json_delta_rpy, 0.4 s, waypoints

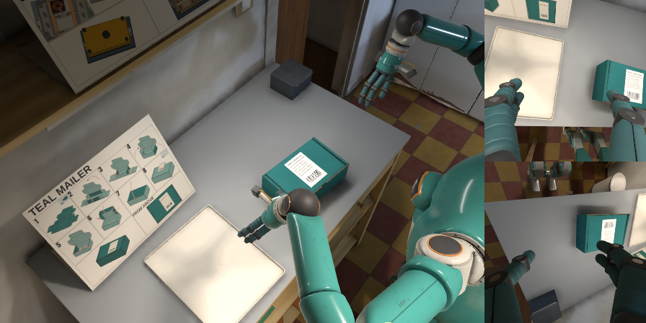R 434 -208 1068, 1 37 -93, 10 92 37, 94, tips 0 -56 146, 12 55 147, -12 55 147. L 447 323 1045, 49 -12 -86, 2 -99 14, 126, tips 0 74 145, 12 -73 147, -12 -73 147. Base. Camera 120 775 2008, 40 -46 -80, -76 -64 -1

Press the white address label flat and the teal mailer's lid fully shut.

{"done": true}
